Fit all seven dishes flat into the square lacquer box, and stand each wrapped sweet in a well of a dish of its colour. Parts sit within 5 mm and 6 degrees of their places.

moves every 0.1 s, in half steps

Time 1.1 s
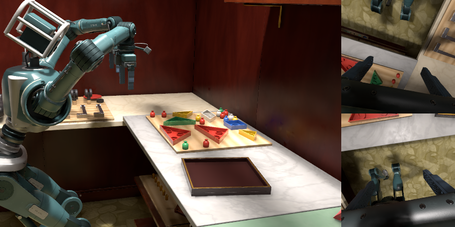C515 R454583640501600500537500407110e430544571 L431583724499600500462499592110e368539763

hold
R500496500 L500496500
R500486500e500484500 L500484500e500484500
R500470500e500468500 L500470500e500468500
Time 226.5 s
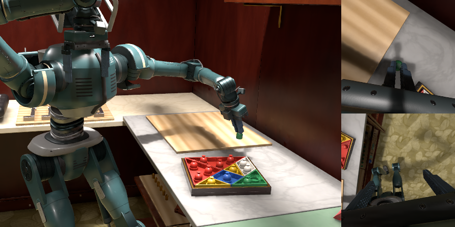C515 R439553518500600499433500426110e367515510 L569627635535590525558500419012e523576692

L500500361
L500500360
L501500358
L500500360
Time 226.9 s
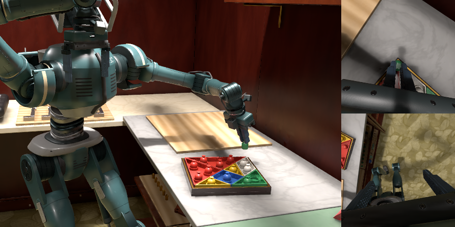C515 R439553518500600499433499426110e367515510 L569627606534591525558501418012e531584664

L500500361
L499500363
L499500370
L501502389
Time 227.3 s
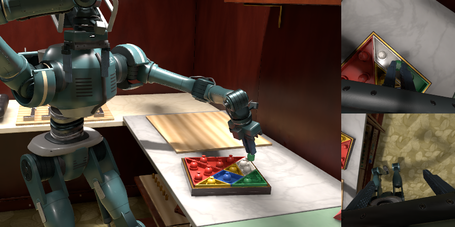C515 R439553518500600499433499426110e367515510 L569628577534591525558501418012e530584634

L501508416
L502524446
L502536473
L503536490
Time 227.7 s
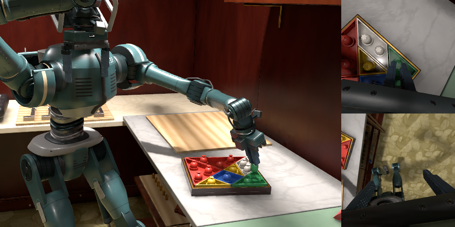C515 R439553518500600499433500426110e367515510 L569632564535590525558501418012e525583621

L501526498
L500514500
hold
hold
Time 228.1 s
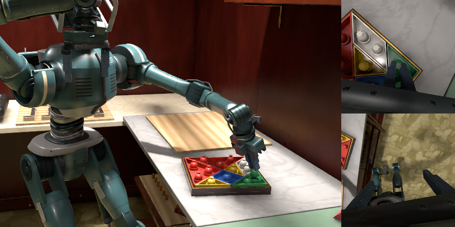C515 R439553518500600499433500426110e367515510 L569635564535591524557500418012e524585620

hold
L503506503
L505512506
L505516504
L502514501
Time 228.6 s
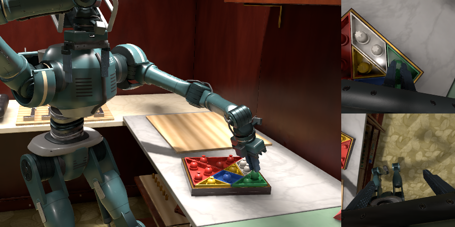C515 R439553518500600499433500426110e367515510 L570637564535591525558500418012e524586621

L500514500
L500514500
L500510500
hold
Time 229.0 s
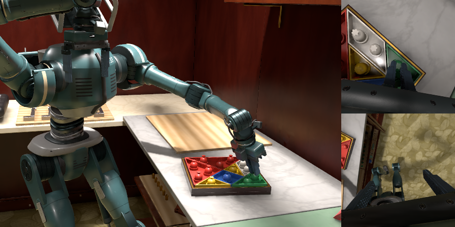C515 R439553518500600499433500426110e367515510 L570640564535591525557500418012e524587620

hold
L500500500500500500510
L500500500500500500508
hold
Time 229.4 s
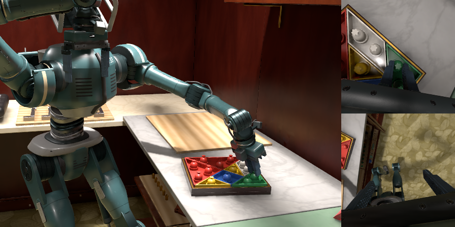C515 R439553518500600499433500426110e367515510 L570640564535591525557500418020e524587620

hold
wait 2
L500490500
L500476500500500500540
L500452500500500500540
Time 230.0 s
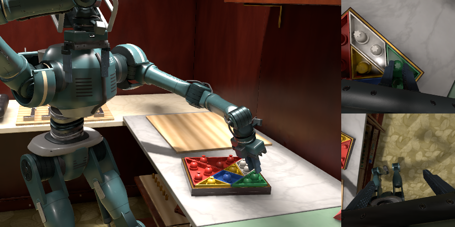C515 R439553518500600499433500426110e367515510 L570637564535591525557500418025e524586621

L495434503500500500540
L477414520500500500540
L457404537500500500540e533450556
L448408546500500500540e535432563
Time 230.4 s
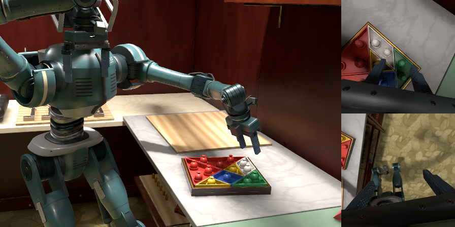C515 R439553518500600499433500426110e367515510 L564618569536590524557499418061e529579627

L448422546501498503540e526428556
L460446534501498503540e515444538
L474466521501500503536e508460521
L486486510
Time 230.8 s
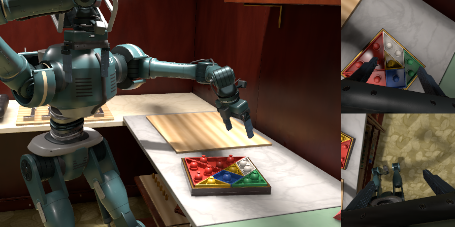C515 R439553518500600499433500426110e367515510 L557608575535591524557500418097e533567636

hold
hold
hold
hold
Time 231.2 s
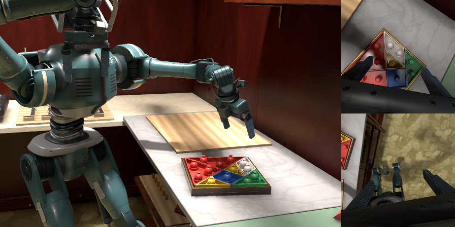C515 R439553518500600499433500426110e367515510 L557608575534591524557500418110e533566636

hold
hold
hold
hold
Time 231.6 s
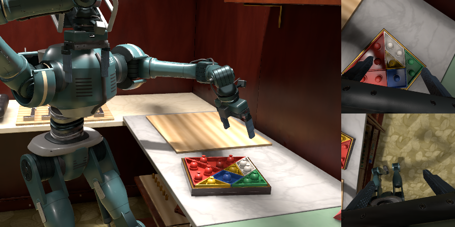C515 R439553518500600499433500426110e367515510 L557608575534591524557500418110e533566636

hold
hold
hold
hold
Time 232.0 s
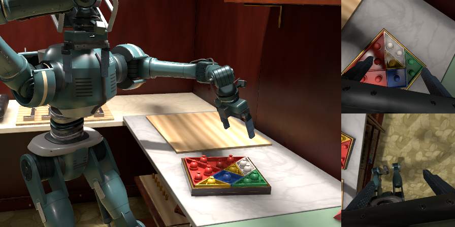C515 R439553518500600499433500426110e367515510 L557608575534591524557500418110e533566636

done
